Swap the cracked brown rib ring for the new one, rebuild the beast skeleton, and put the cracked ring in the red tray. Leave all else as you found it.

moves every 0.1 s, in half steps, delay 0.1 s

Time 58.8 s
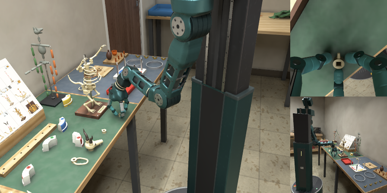C530 R458699553500600499599500484031t500476652i520512652m479512652e515643498

hold
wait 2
R500478500i501500500
R499454498t500497500i502501500m498501500
R495428497
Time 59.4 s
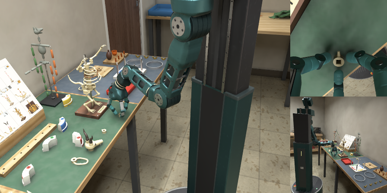C530 R458693553500600499599500483034t500475652i521512652m478513652e515643498

R488410493500502500500i502501500
R480396489502502499500
R474390486504502499500
R471388485504502499500
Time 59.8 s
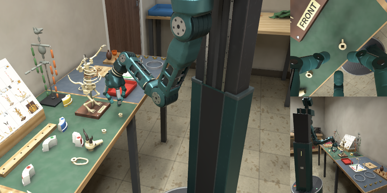C530 R454674551500600501598500482036t500474652i523513652m477513652e511642501

R467388486502502501500
R464388491502504501500
R465388499502504499500
R463390510500504500500
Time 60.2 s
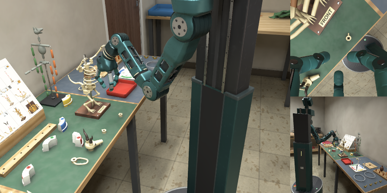C530 R447650549499600503598502480037t500473652i523513652m477513652e500635508

R460392521498506501500
R456396530498506501500
R452398536498508501500
R445406542498508501500
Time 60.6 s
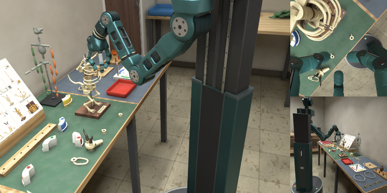C530 R438628555499600502597502475037t500473652i523513652m477513652e487620519

R438414546498508501500
R432436549498510501500
R431458550500512500500
R445482542500508500500
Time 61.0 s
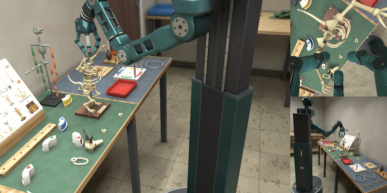C530 R424614565500600500595500468037t500473652i523513652m477513652e476601527

R464496528502506499500
R484502517
hold
hold
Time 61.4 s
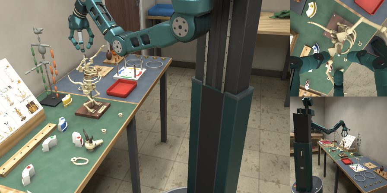C530 R419613569500600500594500466037t500473652i523513652m477513652e474596528

hold
R500514500
R500530500498498501500
R500548500
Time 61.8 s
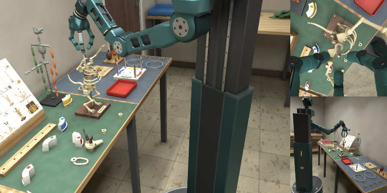C530 R419616569500600500594500466037t500473652i523513652m477513652e475598527

R500560500500500500500
R500566500
R499564498
R499552498
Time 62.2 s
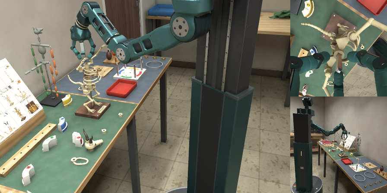C530 R419629569500600500594500466037t500473652i523513652m477513652e478605525

R500538500
R500520500
hold
R502500499
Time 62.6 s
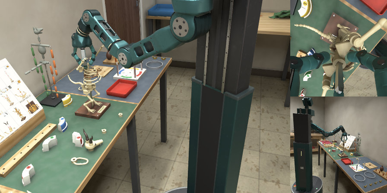C530 R419634569500600500594500466037t500473652i523513652m477513652e479608524

Rt500502500i498499500m502499500
Rt500504500i496498500m503498500
hold
Rt500504500i496498500m503498500
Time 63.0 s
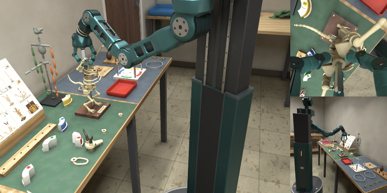C530 R419634569500600500594500466030t500477652i520512652m479512652e479608524

Rt500504500i496498500m503498500
Ri496498500m503498500
Rt500504500i496498500m504498500
Rt500504500i496498500m504498500
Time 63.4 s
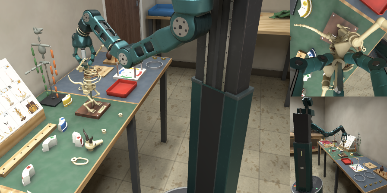C530 R419634569500600500594500466022t500481653i516509653m483510653e479608524

Rt500499500i495497500m504498500
Rm502499500
Rt500505498i494497497m505497498
Rt500511496i488493493m512493494
Rt500516493i481489488m519489489
Rt500515493i480489487m519489488
Ri481489488
Rt500515493m518490489
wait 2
R498484501
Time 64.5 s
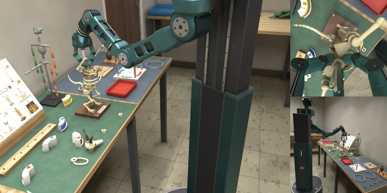C530 R420634569500600500594500466018t500482652i514508652m485509652e479608524

R498464501
R498444501
R498430501
R498424499
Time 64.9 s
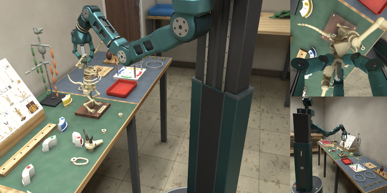C530 R420624569500600500594500466018t500482652i514508652m485509652e477603526

R497426495
R494436471500494500500
R492452440502488499500
R490486416502482499500
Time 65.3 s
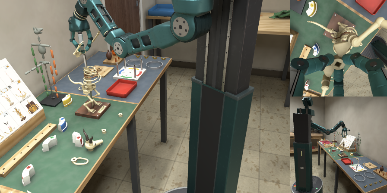C530 R418612563500600501595501470018t500482652i514508652m485509652e473598525

R488520402499480498500
R486546402499480498500
R485556407499480498500
R485564413498480501500
